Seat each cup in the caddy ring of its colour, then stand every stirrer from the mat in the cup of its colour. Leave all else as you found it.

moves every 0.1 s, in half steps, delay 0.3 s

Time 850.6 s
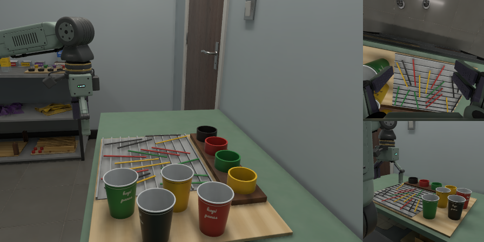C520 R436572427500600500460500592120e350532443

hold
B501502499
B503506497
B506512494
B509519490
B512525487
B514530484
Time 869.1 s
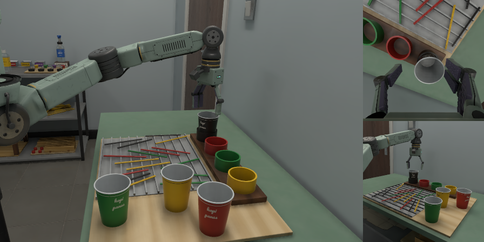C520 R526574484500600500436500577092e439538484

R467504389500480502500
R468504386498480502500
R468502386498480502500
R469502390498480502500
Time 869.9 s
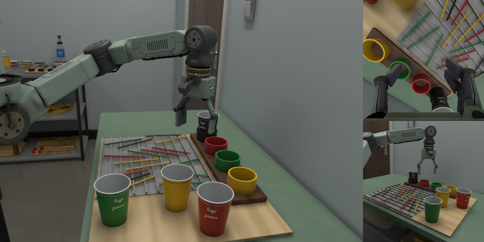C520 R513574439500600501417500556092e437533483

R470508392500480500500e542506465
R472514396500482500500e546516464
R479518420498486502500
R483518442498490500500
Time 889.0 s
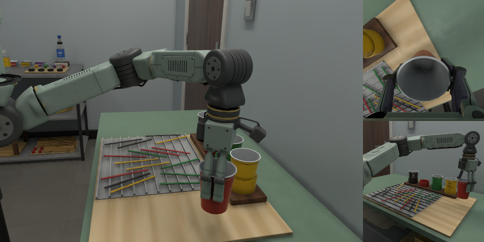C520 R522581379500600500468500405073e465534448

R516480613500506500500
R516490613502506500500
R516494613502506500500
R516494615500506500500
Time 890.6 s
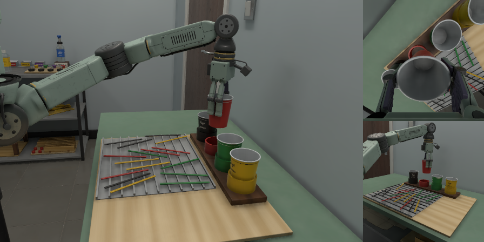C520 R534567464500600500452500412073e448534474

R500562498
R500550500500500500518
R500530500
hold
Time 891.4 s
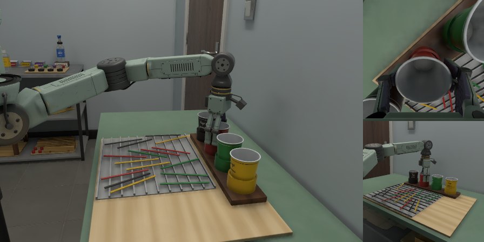C520 R534593468500600500452500412089e446546481

hold
R500478500
R500454500
R500422498
R499408496500498500460
R494410478498492502460
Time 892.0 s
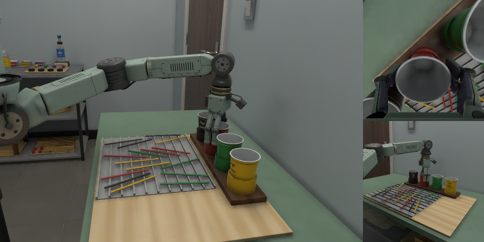C520 R534592468500600500452500412091e446546481

R489430455495482503460
R483464429491474504460
R478490414489466504460
R476502406487464504460
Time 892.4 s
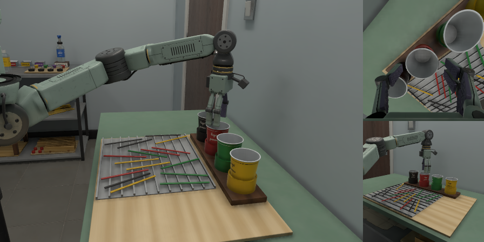C520 R534574466500600499454499411087e447537477

R476506406487464504460
R476520406487464504460
R477538412487464504500
R479564420487468502500
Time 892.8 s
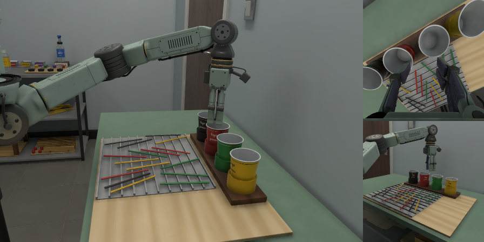C520 R530570450499600492475492404053e447535476

R482584437490476500500e495548524
R487598453492482500500
R491600462494486501500
R493580474496490499500
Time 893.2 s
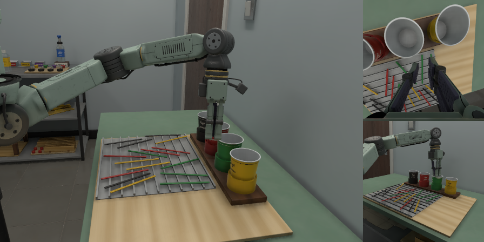C520 R525577431500599484499484401017e446538479

R495554483496494499500
R498528491
hold
hold
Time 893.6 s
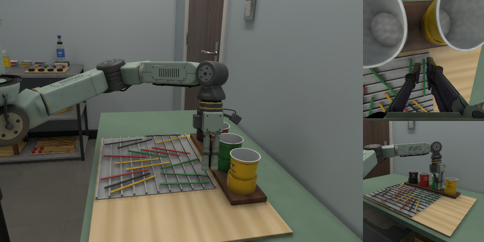C520 R523596423502598480510480402013e445548482

hold
hold
R500512498
R501526496
R501532494
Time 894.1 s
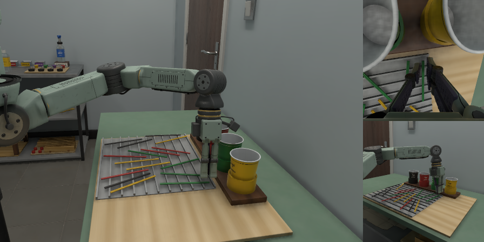C520 R522600422502598479511479403013e445550483

R501528494
R501518496
hold
R500506500
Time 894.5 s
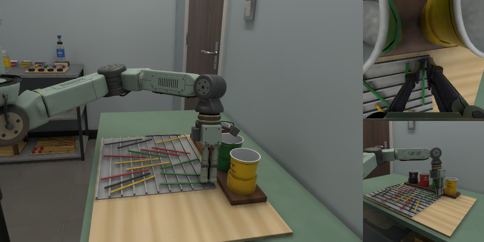C520 R523604421502598479511479403013e446552483

hold
hold
R500502500
R500498502
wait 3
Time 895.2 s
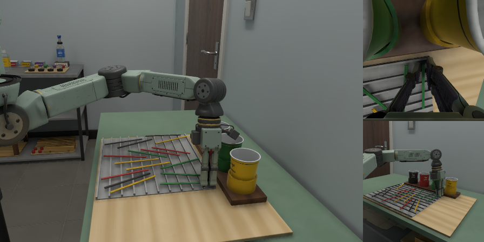C520 R523606421502598479511479403013e446553483

R500500500500500500495
hold
hold
hold
R500490500
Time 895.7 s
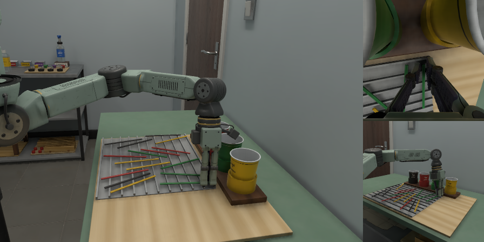C520 R523605421502598479511479403011e446552483

R500472500
R500458498
R500456500
R500468500
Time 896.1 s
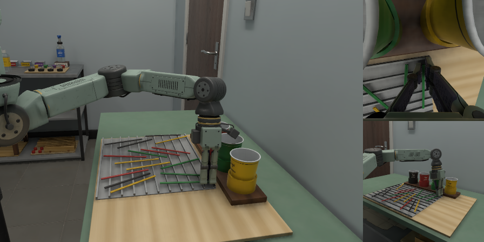C520 R523604421502598479511479403007e446552483

R500482500
hold
hold
R505482505503498495500
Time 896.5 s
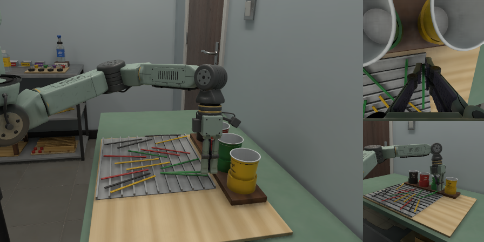C520 R523596421502598479511479403007e446548482

R508458510504496489500
R513426515506496481500
R520408520507494475500
R535402527510494471500
R548410536511492467500
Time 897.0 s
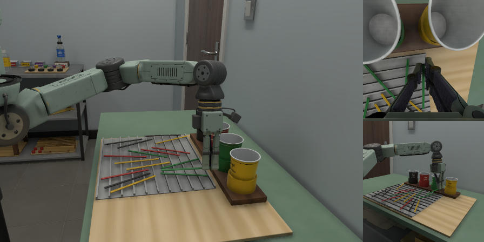C520 R523592422506598481511480403007e445545482

R564420545511492465500
R573432551511492464500
R578440550513494464500
R578442550514494462500e502504500
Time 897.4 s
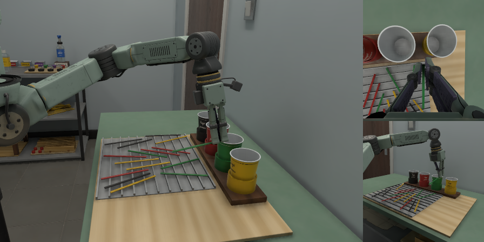C520 R530573427526596487512484402007e440535482

R572446547513494464500e507518504
R566456546512494462500e502518509
R548478534514494462500e486514518
R524504523514496462500
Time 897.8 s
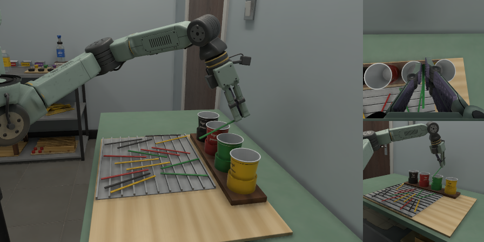C520 R545560437550587497513489401007e439532481

R496538509514496462500
R476564497513496464500
R465574489511498465500
R468570487510500471500
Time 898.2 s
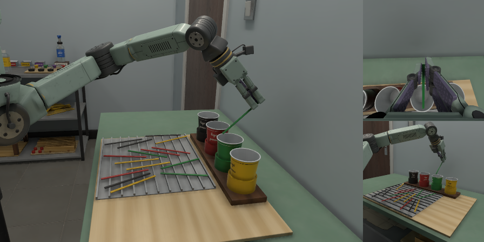C520 R556554445570571507515495401007e437535484

R475558491506500481500
R485546495504500491500
R494526499
R498510502500500500506
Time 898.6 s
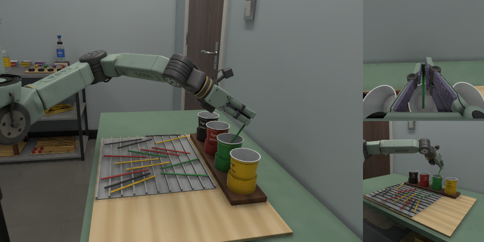C520 R550568444585551513516499401007e428544493

R500500500
hold
hold
hold
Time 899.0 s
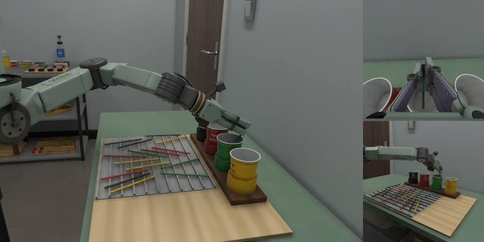C520 R548574443587547514516500401007e427549495

hold
hold
R488498498498502508500
R474496495495502515500
